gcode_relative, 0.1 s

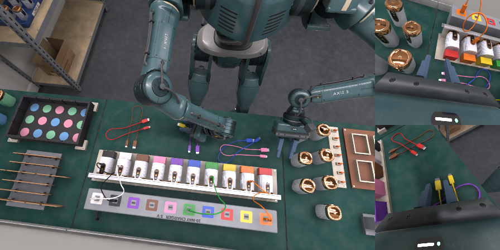R 329 -172 21, -20 -74 -64, -96 28 -2, 30. L 427 207 86, 78 -1 -62, -2 -100 0, 34. Base. Camera 616 -124 825, -34 -4 -94, -10 99 -1

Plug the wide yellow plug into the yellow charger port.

T1 G91 G1 X-0.7 Y-0.4 Z-2.8
